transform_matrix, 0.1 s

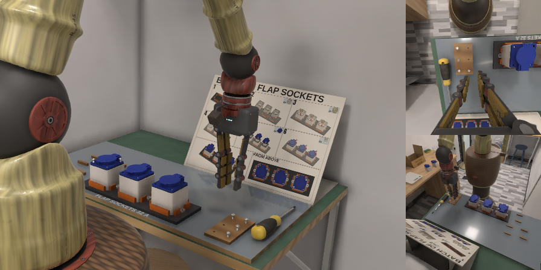R 587 11 112, -1 0 -100, -1 100 0, 22. Camera -309 -507 559, 79 53 -31, 57 -82 5
matrix: -1.000 -0.008 -0.006 0.587 -0.008 1.000 0.001 0.011 0.006 0.001 -1.000 0.112; gripper: 0.022

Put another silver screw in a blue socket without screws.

matrix: -1.000 -0.008 -0.002 0.588 -0.008 1.000 -0.004 -0.002 0.002 -0.004 -1.000 0.084; gripper: 0.021
